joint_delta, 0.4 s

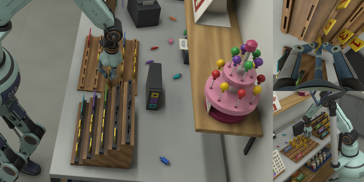R joints -21 29 108 -4 36 8, 428 177 890, 0 1 -100, 96 29 0, 1, tips 0 -11 146, 6 4 146, -6 5 146. Torso joints 274. Base. Camera 804 -989 2132, -14 67 -73, 94 32 11

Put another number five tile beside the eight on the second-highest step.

R517423476511599465532t500528481i470481472m531481471
